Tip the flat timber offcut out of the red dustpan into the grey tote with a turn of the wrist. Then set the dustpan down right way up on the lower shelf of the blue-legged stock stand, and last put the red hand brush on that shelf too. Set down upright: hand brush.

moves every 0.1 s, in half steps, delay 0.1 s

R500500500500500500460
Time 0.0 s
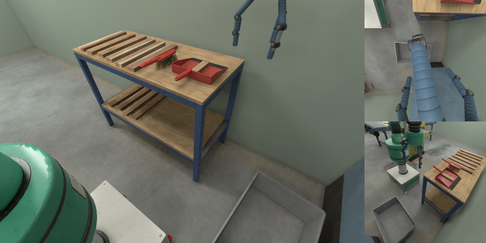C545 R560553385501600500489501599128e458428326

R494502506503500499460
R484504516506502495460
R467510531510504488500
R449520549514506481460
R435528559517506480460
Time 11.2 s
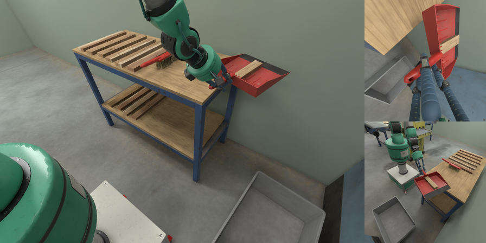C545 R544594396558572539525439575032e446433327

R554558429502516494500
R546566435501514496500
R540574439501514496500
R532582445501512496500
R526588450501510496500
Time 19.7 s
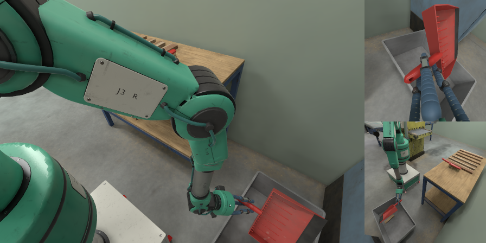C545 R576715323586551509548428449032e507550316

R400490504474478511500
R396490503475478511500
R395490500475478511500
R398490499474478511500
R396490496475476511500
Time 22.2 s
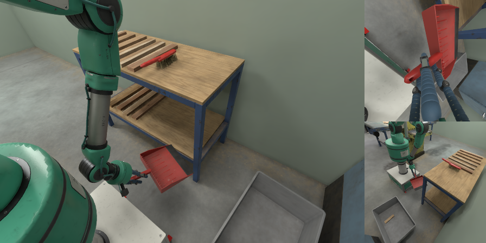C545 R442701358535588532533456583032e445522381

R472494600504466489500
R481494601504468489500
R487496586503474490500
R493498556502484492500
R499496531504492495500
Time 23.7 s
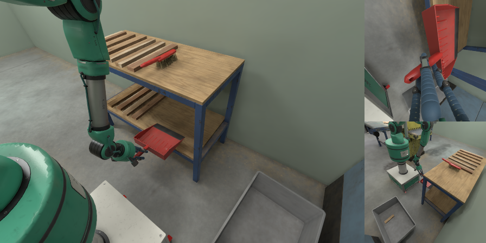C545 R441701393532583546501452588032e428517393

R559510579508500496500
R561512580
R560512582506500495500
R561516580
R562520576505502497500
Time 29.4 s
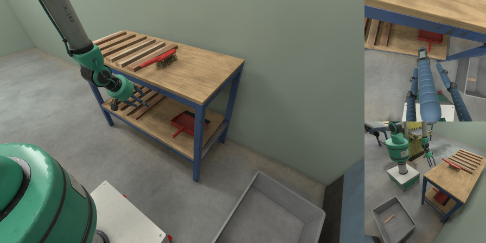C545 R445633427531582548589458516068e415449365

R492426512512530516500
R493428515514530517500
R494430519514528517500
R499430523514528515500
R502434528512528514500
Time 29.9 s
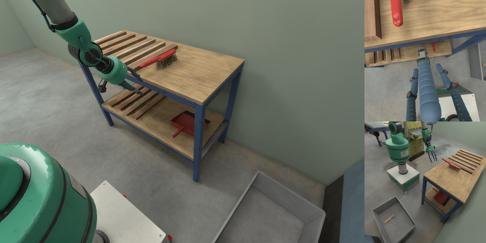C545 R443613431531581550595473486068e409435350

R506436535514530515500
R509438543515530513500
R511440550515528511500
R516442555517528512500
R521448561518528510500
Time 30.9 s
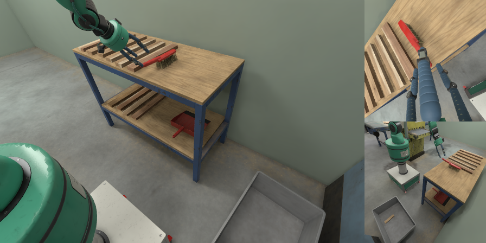C545 R450587455539575553581499441068e405425346

R502498501502500501500
hold
hold
R506510508
R513522519
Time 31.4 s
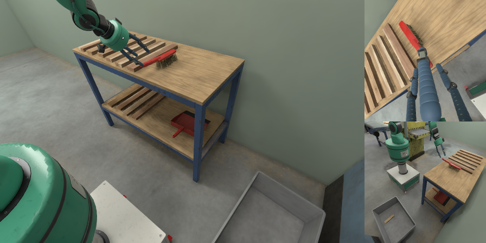C545 R450587455539574554581500441068e405425346

R522538530
R526546536
R525544533
R521538528
R520532523
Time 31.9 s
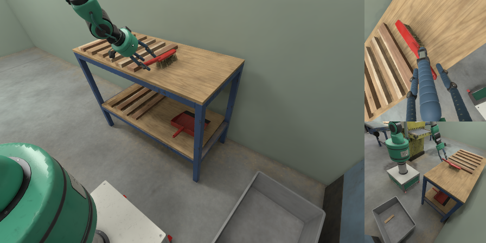C545 R456598464539574554581500441068e410434357

R518530523
R515526519
R511520518
R505512510
hold
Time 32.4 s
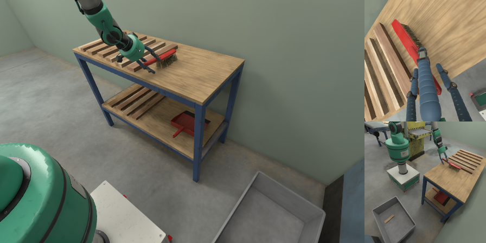C545 R460605469539574554581500441068e413441364

hold
R500500500
R500500500500500500460
R500500500500500500460
R500500500500500500460
hold
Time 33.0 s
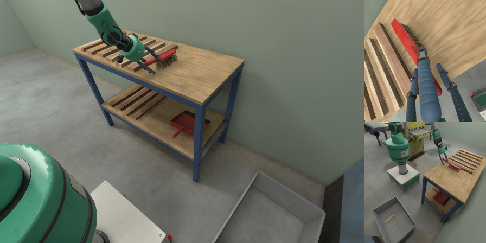C545 R460605469540574554581500441068e413442365

hold
R500498500500500500460
R500498500500500500467
hold
hold
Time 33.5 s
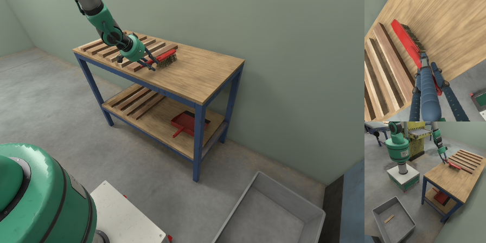C545 R460605469540574554581500441033e413442365

hold
hold
R501490498
R501478498
R498460493
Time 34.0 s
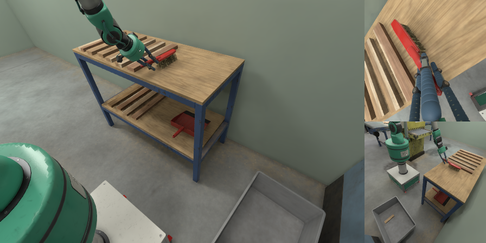C545 R460604469539575554581500441032e413441364

R494448486
R488446471
R486452464
R488466471501500498500
R495480484
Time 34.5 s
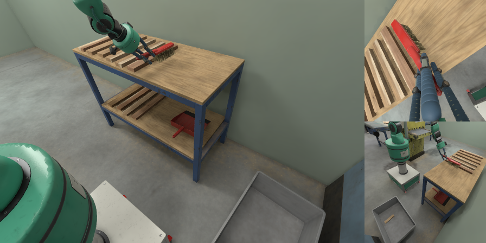C545 R458592462539575554581500441032e411432355

R498492493
hold
hold
hold
R487498496503500499500
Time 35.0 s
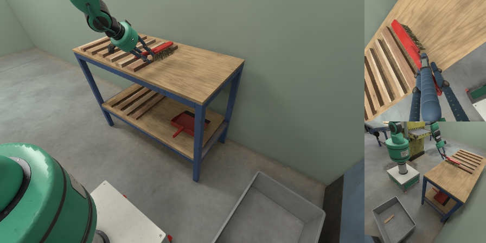C545 R457591461539575553581500441032e410429352

R468498490
R442500479503498497500
R421504471
R408506465503498499500
R406504460503498499500
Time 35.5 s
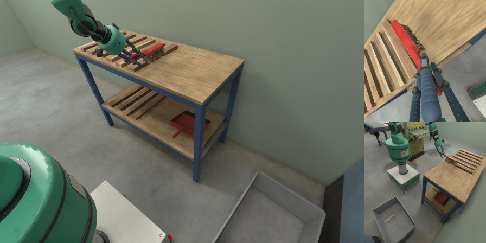C545 R443591456540573555581499441032e404428350

R405506455503496499500
R406506451504496499500
R408508446
R409506444502496501500
R411508442503496499500
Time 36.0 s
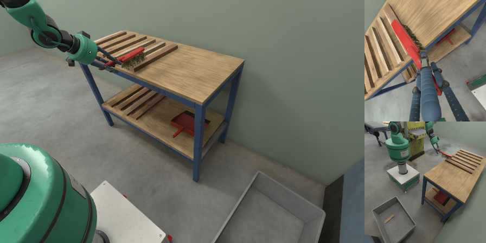C545 R417593442540571557582500443032e391426344

R417512438
R421524437
R427538439
R437560447500502500500
R450578459500504500500
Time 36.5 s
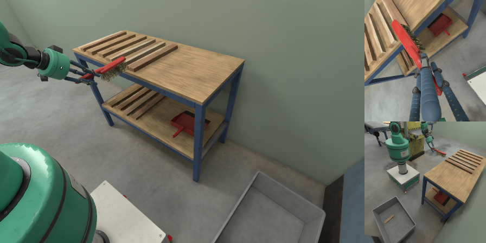C545 R395601425540570558583500443032e378427341

R464594474499504502500
R479600487499506504500
R490604499499508504500
R494604505497508503500
R498604508497506503500
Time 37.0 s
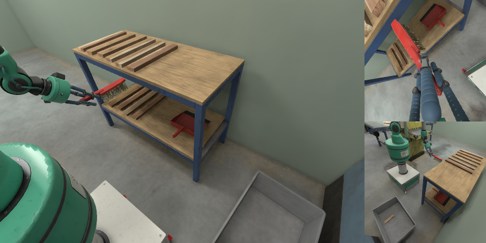C545 R389628421543572554578500438032e365446359

R498602512499506502500
R503602518499506502500
R509600526499506502500
R515594538
R520586550501500503500
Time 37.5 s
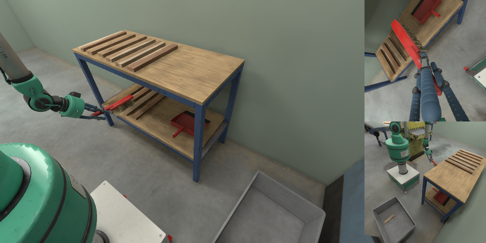C545 R390656426545575549574499433032e359471378

R529576560
R538568566502498501500
R540564572503496499500
R543560575503496499500
R546558573503496499500
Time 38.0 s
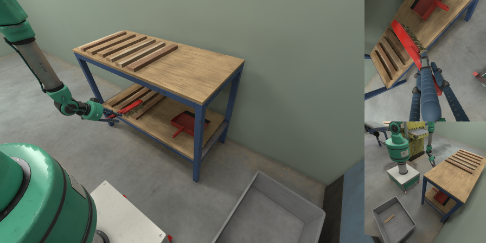C545 R399677444544575549575500434032e368493393

R548556572504496499500
R550556573504494499500
R553556571
R555556570503496499500
R558556569503496497500
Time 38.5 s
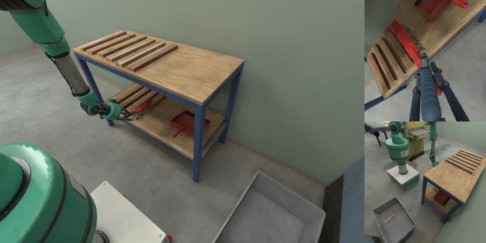C545 R411693462542575551577500436032e381511403

R559554567503496497500
R559554565504496499500
R563554566504494499500
R562556562
R555552553503496499500
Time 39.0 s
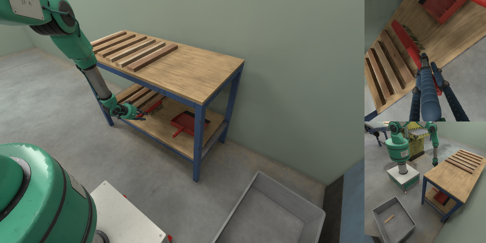C545 R428711481540574553580500440032e396531409

R544548541
R534544532
R523542526
R517536518
R511530512
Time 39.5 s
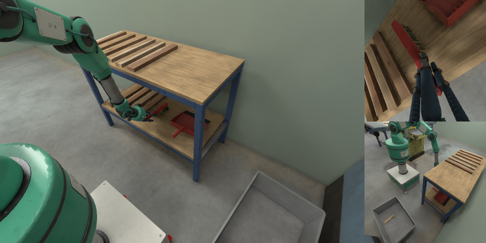C545 R438725491540574554581500441032e404548411

R504522508
R501514503503498499500
R500506500
hold
hold
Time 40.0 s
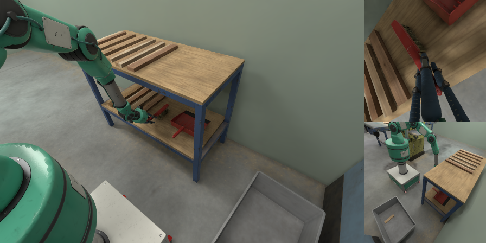C545 R439730492539574555581500442032e405555411

R500500500500500500540
R500500500500500500540
R500500500500500500540
R500500500500500500540
R501500498500500500540
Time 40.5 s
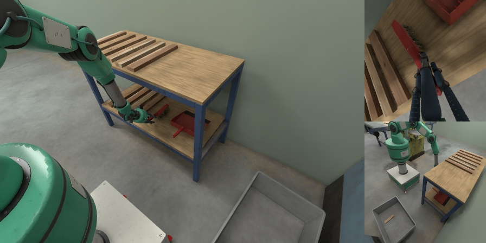C545 R439730492539574555581500442032e405555411

R500500500500500500540
R500498500500500500534
hold
R499498497
R494490492
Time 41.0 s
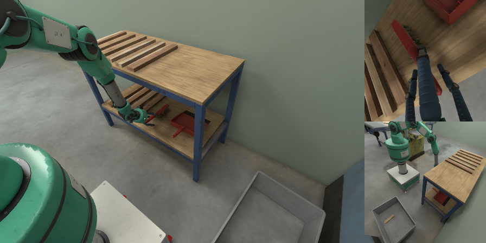C545 R439730492539574555581500442076e405555411

R490478486
R483464476
R475454467
R469444459
R466438456
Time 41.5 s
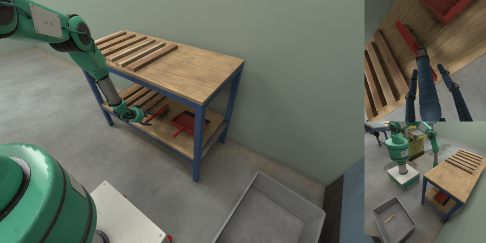C545 R434722486539574555581500442076e403546410

R462430448
R461428446
R464430449
R466438454
R477454466
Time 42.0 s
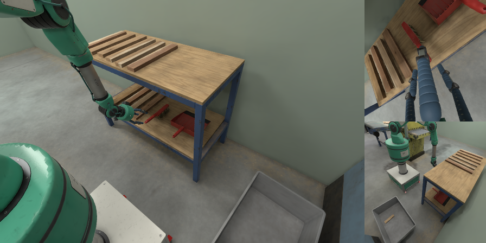C545 R424704473539574555581500442076e395525407

R486470479
R495488490
hold
hold
R500498500
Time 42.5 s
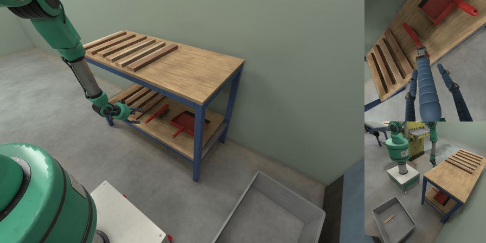C545 R421697467539574555581500442076e392517405

hold
hold
hold
hold
hold
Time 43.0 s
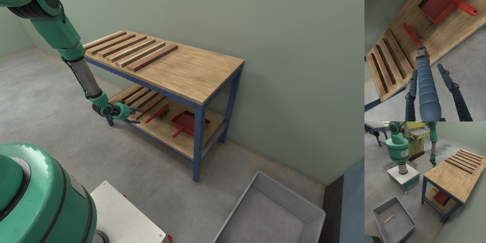C545 R421697467539574555581500442076e392517405

hold
hold
hold
hold
hold
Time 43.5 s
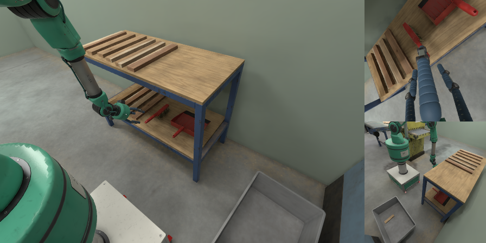C545 R421697467539574555581500442076e392517405

done
